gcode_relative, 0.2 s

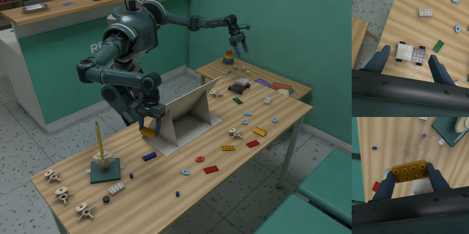R 355 -618 242, -2 -18 -98, -99 13 0, 62. L 618 260 234, 49 -20 -85, -37 -93 1, 78. Base. Camera 743 -1487 1006, -24 77 -59, 95 30 0

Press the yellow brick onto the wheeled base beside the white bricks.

T1 G91 G1 X0.0 Y0.0 Z0.0 A0.0 B0.0 C0.0 S52.4
